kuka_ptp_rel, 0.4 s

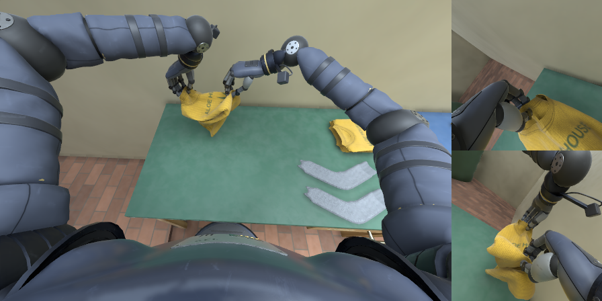R joints 75 29 -68 80 111 -57 -45, 585 4 1051, 4 34 -94, 10 93 34, 0, tips 17 44 122, 21 60 126, 5 56 124, -13 53 122, -28 55 109. L joints 105 25 -106 86 76 -100 122, 600 171 1046, -2 -5 -100, -44 -90 5, 0, tips 16 -46 121, 21 -58 125, 4 -54 123, -12 -53 121, -27 -55 109. Torso joints 712. Base. Head 3 58. Camera 119 3 1408, 53 3 -85, 5 -100 0

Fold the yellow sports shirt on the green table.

R: PTP_REL {A1 -1.28, A2 -0.93, A3 -0.64, A4 -0.60, A5 -0.61, A6 1.39, A7 -0.86}
L: PTP_REL {A1 -0.72, A2 0.81, A3 -1.44, A4 0.61, A5 -0.73, A6 1.68, A7 0.47}
SET_torso({t1 1.3})
